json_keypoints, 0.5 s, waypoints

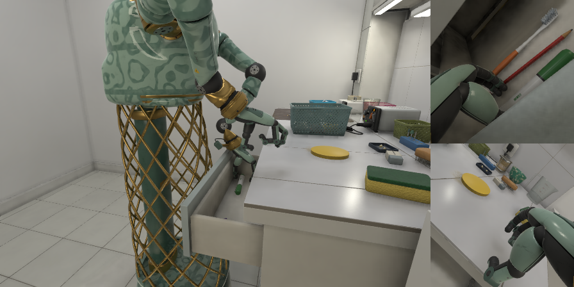R 323 -184 797, 13 17 -98, 98 14 16, 31, tips 13 9 91, 13 69 91, 6 37 63. L 238 51 610, -11 -4 -99, -99 -7 11, 41, tips 13 -13 104, 18 -66 105, 4 -66 105. Camera 359 -691 957, -28 92 -28, 96 29 -1
{"right": {"points": [307.5, -204.6, 914.2, 298.5, -187.9, 793.0, 348.3, -181.0, 801.0], "thumb": [12.5, 9.4, 90.8], "index": [13.0, 69.2, 91.2], "middle": [5.5, 36.7, 62.6]}, "left": {"points": [250.6, 55.6, 729.5, 207.5, 48.8, 613.7, 267.9, 52.9, 606.9], "thumb": [12.5, -12.6, 104.3], "index": [17.8, -66.0, 105.2], "middle": [3.5, -66.2, 105.2]}}

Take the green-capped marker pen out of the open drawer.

{"right": {"points": [308.0, -204.4, 914.1, 299.0, -187.8, 792.9, 348.8, -180.9, 800.8], "thumb": [11.8, 10.0, 90.5], "index": [13.1, 69.3, 90.7], "middle": [5.5, 36.7, 62.7]}, "left": {"points": [250.2, 55.7, 728.1, 215.4, 49.2, 611.2, 260.8, 52.4, 606.5], "thumb": [12.6, -20.2, 104.4], "index": [17.7, -57.3, 105.2], "middle": [3.6, -57.5, 105.2]}}
